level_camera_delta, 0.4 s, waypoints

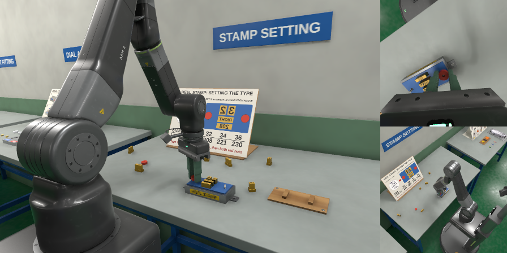R -4 348 733, 0 100 0, -53 0 85, 23. Base. Camera 392, -1 24 97, 100 5 0

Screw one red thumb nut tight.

R500500500500592500477 B500499499
